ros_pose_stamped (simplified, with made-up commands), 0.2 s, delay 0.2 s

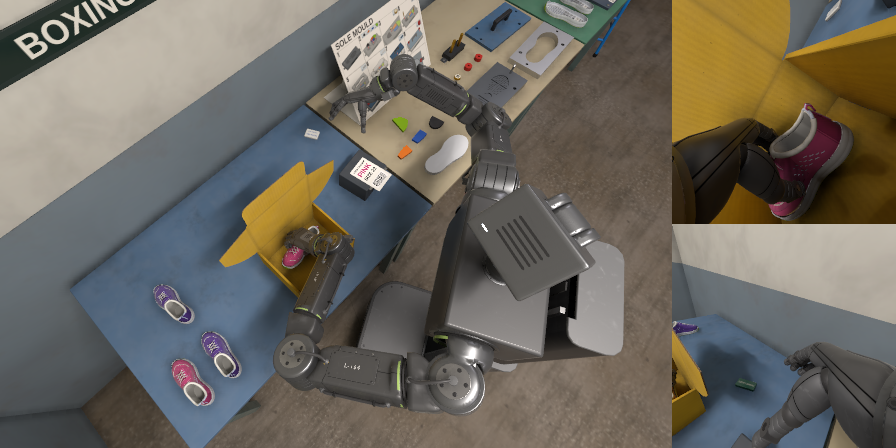R 453 -379 255, 11 52 -85, 99 -12 5, 81, tips 13 -10 103, 18 89 104, 3 90 105, -11 90 102, -24 88 86. L 494 -51 53, 28 18 -94, -86 47 -16, 36, tips 14 -13 105, 17 -63 106, 2 -62 106, -11 -57 102, -23 -58 91. Base. Camera 280 266 1084, 12 -38 -92, -95 -31 1
right_pose: {position: {x: 0.4530, y: -0.3791, z: 0.2546}, orientation: {x: -0.714, y: -0.642, z: -0.224, w: 0.165}}
right_gripper: {position: 0.0806}
right_thumb: {thumb_x: 0.0125, thumb_y: -0.0104, thumb_z: 0.1033}
right_index: {index_x: 0.0177, index_y: 0.0890, index_z: 0.1043}
right_middle: {middle_x: 0.0033, middle_y: 0.0896, middle_z: 0.1053}
right_ring: {ring_x: -0.0105, ring_y: 0.0899, ring_z: 0.1022}
right_little: {little_x: -0.0237, little_y: 0.0879, little_z: 0.0857}
left_pose: {position: {x: 0.4937, y: -0.0507, z: 0.0528}, orientation: {x: -0.513, y: 0.842, z: 0.006, w: 0.169}}
left_gripper: {position: 0.0364}
left_thumb: {thumb_x: 0.0136, thumb_y: -0.0135, thumb_z: 0.1049}
left_index: {index_x: 0.0173, index_y: -0.0631, index_z: 0.1056}
left_middle: {middle_x: 0.0024, middle_y: -0.0619, middle_z: 0.1056}
left_ring: {ring_x: -0.0105, ring_y: -0.0574, ring_z: 0.1023}
left_little: {little_x: -0.0233, little_y: -0.0581, little_z: 0.0914}
base: {forward: 0.0000, left: 0.0000, turn_left: 0.000}

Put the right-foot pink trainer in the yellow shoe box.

right_pose: {position: {x: 0.4528, y: -0.3790, z: 0.2547}, orientation: {x: -0.714, y: -0.643, z: -0.224, w: 0.164}}
right_thumb: {thumb_x: 0.0125, thumb_y: -0.0103, thumb_z: 0.1033}
left_pose: {position: {x: 0.4724, y: -0.0226, z: 0.1359}, orientation: {x: -0.520, y: 0.838, z: 0.003, w: 0.168}}
left_gripper: {position: 0.0484}
left_thumb: {thumb_x: 0.0131, thumb_y: -0.0072, thumb_z: 0.1049}
left_index: {index_x: 0.0173, index_y: -0.0703, index_z: 0.1055}
left_middle: {middle_x: 0.0023, middle_y: -0.0701, middle_z: 0.1056}
left_ring: {ring_x: -0.0105, ring_y: -0.0679, ring_z: 0.1023}
left_little: {little_x: -0.0233, little_y: -0.0695, little_z: 0.0915}
